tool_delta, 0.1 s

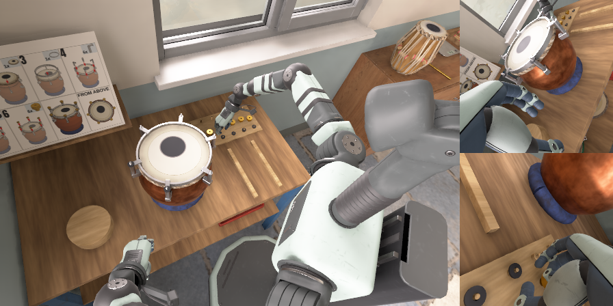R 94 970 743, 0 100 0, -68 0 -74, 13, tips 14 21 90, 14 58 92, 5 36 62, -8 34 55. L -105 689 132, 3 100 0, 9 0 -100, 43, tips 13 -12 105, 20 -67 105, 5 -67 105, -8 -34 55. Base. Camera 1012, 11 83 54, 99 -13 0

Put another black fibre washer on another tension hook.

R500501500t500500500i500500500m500500500r500500500 L500500500500500500499t500500500i500500500m500499500r500500500
